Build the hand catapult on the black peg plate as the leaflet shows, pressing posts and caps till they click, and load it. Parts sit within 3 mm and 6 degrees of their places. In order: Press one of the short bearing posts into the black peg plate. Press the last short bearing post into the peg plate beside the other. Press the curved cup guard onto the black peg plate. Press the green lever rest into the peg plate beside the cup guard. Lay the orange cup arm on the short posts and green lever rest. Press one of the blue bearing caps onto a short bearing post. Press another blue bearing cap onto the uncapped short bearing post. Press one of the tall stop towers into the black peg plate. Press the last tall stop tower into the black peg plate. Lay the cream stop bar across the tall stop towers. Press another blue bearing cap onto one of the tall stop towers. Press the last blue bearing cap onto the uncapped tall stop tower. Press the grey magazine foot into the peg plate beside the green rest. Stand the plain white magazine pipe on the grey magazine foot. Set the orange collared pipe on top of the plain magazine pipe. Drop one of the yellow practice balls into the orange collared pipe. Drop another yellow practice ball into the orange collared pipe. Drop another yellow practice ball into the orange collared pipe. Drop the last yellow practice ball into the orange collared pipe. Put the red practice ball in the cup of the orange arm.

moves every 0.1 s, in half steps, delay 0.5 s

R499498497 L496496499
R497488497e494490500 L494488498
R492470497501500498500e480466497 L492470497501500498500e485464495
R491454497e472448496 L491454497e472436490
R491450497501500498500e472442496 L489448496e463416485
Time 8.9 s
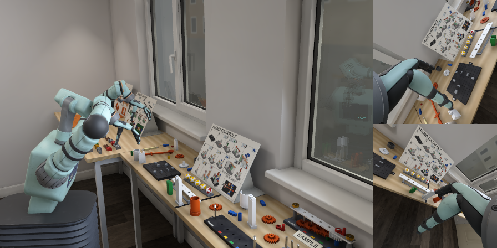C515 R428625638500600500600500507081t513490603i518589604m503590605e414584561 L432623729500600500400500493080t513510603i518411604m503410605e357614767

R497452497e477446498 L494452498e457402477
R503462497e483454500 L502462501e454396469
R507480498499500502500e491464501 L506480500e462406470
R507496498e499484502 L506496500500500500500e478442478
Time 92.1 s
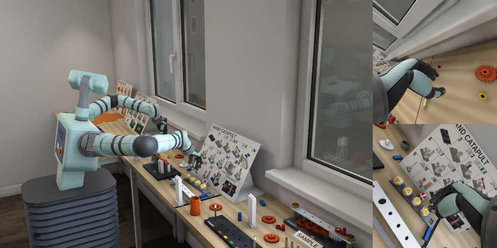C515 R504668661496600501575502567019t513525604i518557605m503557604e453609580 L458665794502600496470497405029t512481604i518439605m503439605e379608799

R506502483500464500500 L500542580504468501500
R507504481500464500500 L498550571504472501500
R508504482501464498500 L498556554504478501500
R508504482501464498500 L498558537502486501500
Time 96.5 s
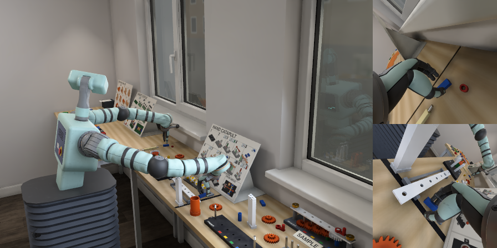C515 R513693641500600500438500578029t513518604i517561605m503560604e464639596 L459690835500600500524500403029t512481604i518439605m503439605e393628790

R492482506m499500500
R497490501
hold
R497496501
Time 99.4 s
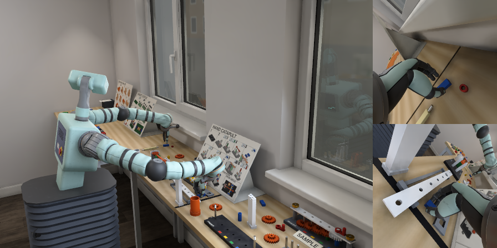C515 R509696644500600500439500579011t515529604i519553604m504552603e462641594 L459690835500600500524500403029t512481604i518439605m503439605e393628790

R495470502500504500500
R492444510500508500500
R482438528498518499500
R472440545498528499500
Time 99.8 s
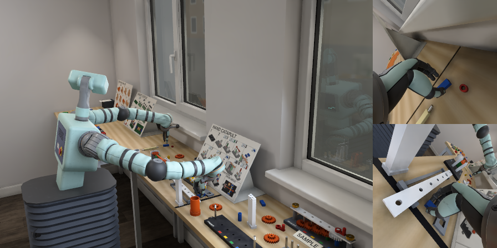C515 R509696644500600500439500579011t514529604i520553604m504552603e462641594 L459690835500600500524500403029t512481604i518439605m503439605e393628790

R466450554499534502500
R466462556499536502500
R466468556500534500500
R466472556500534500500
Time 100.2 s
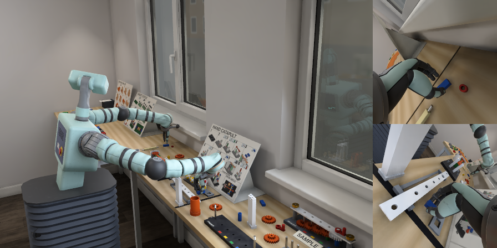C515 R509689646501600500443501582011t514529604i519553604m504552603e462636590 L459690835500600500524500403029t512481604i518439605m503439605e393628790

R466476554499536502500e503482503
R468476555499536502500
R466478556500534500500
R466482556500534500500
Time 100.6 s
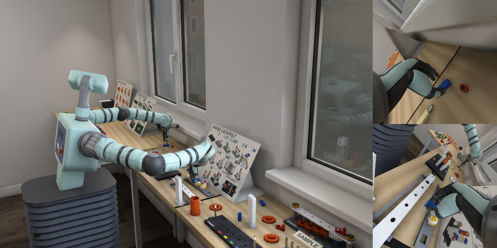C515 R502679658500600497466502594011t514529604i519553604m504552603e460631586 L459690835500600500524500403029t512481604i518439605m503439605e393628790

R468482555501534503500
R466482554501536503500
R466484554500536500500
R466486554500534500500
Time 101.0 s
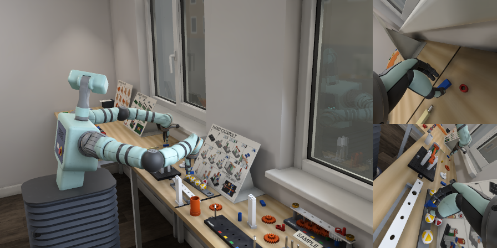C515 R495675670499600496493504600011t514529604i519553604m504552603e461627587 L459690835500600500524500403029t512481604i518439605m503439605e393628790

R466486554499534502500
R466486554499536502500
R466488554499536502500
R466490554499534502500
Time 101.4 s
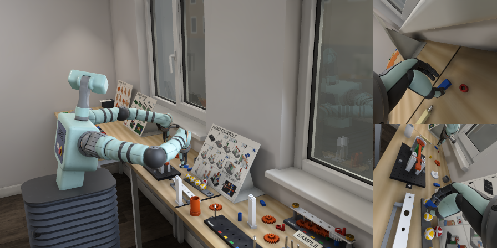C515 R487672682497600496520504598011t514529604i519553604m504552603e464625592 L459691835500600500524500403029t512481604i518439605m503439605e393628790

R466490554502534501500
R466492554502536501500
R466494554499536502500
R466494554499534502500
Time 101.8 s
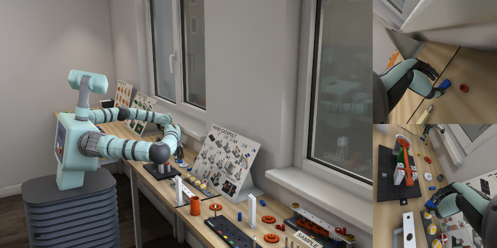C515 R480669694495600496545506589011t514529604i519553604m504552603e468624603 L459691835500600500524500403029t512481604i518439605m503439605e393628790

R467496552501534503500
R471500547501532503500
R477508535500524500500
R484514522500516500500
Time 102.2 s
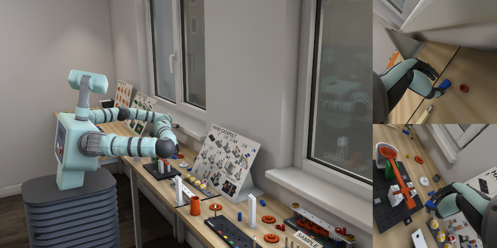C515 R473668707493600498567506574011t514529604i519553604m504552603e472623619 L459690835500600500524500403029t512481604i518439605m503439605e393628790

R490512509
R496510499
R499506497
R499502497
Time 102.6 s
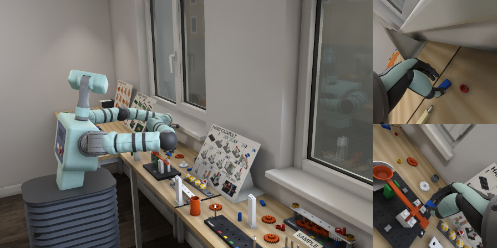C515 R467669718491600500583508555011t514529604i519553604m504552603e473621634 L459691835500600500524500403029t512481604i518439605m503439605e393628790

R499502497
hold
hold
hold
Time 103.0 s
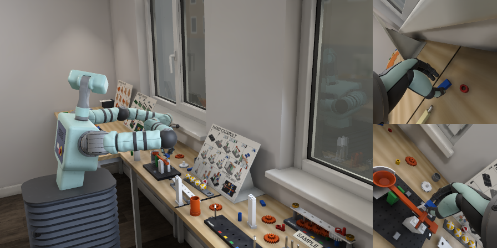C515 R465672720491600500586508551011t514529604i519553604m504552603e473622637 L459691835500600500524500403029t512481604i518439605m503439605e393628790

hold
hold
R499498496
hold
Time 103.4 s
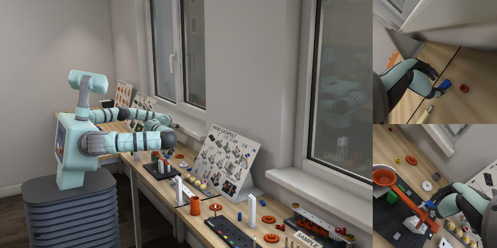C515 R465673720491600500586508551011t514529604i519553604m504552603e473623637 L459691835500600500524500403029t512481604i518439605m503439605e393628790

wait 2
R496500499499502496500
R496504499500502494500
R499504497
R501504498
R498502499
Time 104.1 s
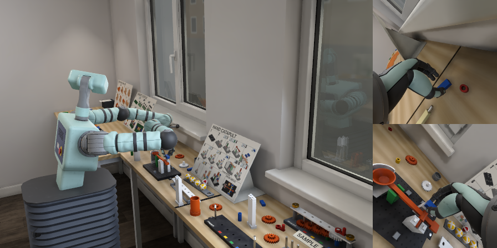C515 R466673720491600500586508551011t514529604i519553604m504552603e473623636 L459691835500600500524500403029t512481604i518439605m503439605e393628790

R496500499
hold
R497498497
R499498496
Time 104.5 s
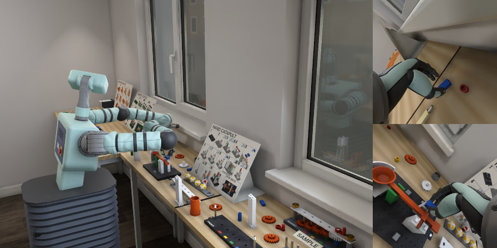C515 R466674720494600500586506550011t514529604i519553604m504552603e473623637 L459691835500600500524500403029t512481604i518439605m503439605e393628790

hold
R499498497
hold
R498498499
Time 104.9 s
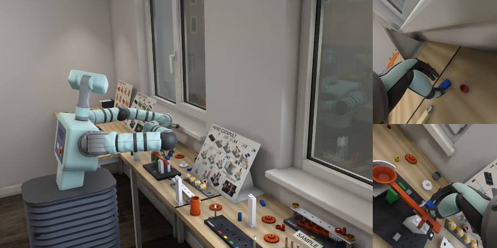C515 R465675720494600500586506550011t514529604i519553604m504552603e473624637 L459691835500600500524500403029t512481604i518439605m503439605e393628790

hold
hold
Rt500512496i499494498m500495498
R499496497t500504499i500498500m500498500
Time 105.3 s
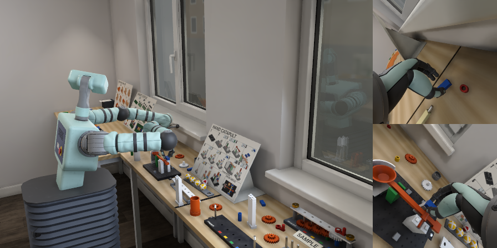C515 R465675720494600500586506550011t514529604i519553604m504552603e473624637 L458691835500600500524500403029t512482604i518439605m503439605e393628790

Rt500499500i500501500m500501500
Rt500499500i500501500m500501500
Rt500498500i500502500m500502500
Rt500498500i500502500m500502500
Rt500496500i501504500m500504500
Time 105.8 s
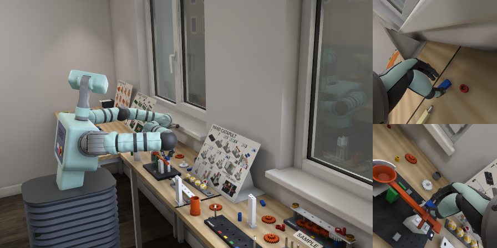C515 R465675720493600500586506550011t514529604i519553604m504553603e473624637 L459691835500600500524500403029t512481604i518439605m503439605e393628790

R497494497501500498500t500495500i500503500
R497482497505500491500t499494500i499502501m500502501
R501472498507500486500m500501501
R516480501508500484500m500501501
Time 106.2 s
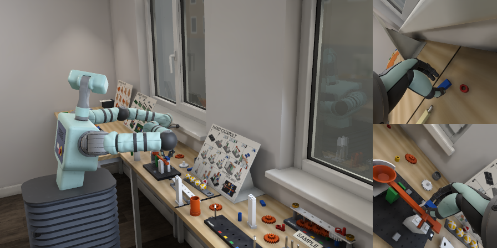C515 R466675720493600500586506550016t514527604i519556605m504555604e473624637 L459691835500600500524500403029t512481604i518439605m503439605e393628790

R530494506510500484500i499500500
R522504503508500490500
R506506500
R499508497
